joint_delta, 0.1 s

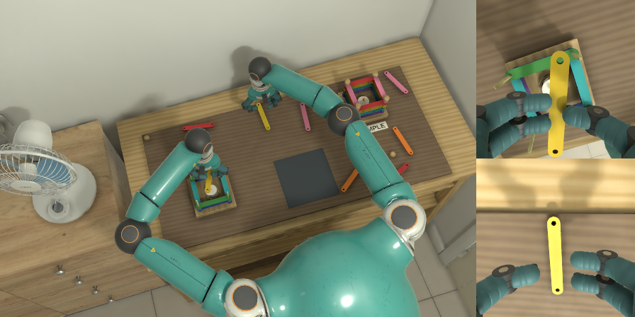R joints 116 33 -81 38 -84 88 -52, 684 -122 60, 1 0 -100, -14 -99 0, 27, tips 0 -23 130, 12 21 131, -12 22 131. L joints 113 63 -69 102 -80 95 -58, 506 150 136, 0 -1 -100, -54 -84 1, 9, tips 0 15 129, 12 -11 131, -12 -11 131. Torso joints 384. Base. Camera -129 252 1585, 40 -13 -91, -44 -90 -7

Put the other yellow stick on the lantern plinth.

Rt500500500i500500500m500500500 L488546502504499501552491t500498499i500501499m500501499 B500500500
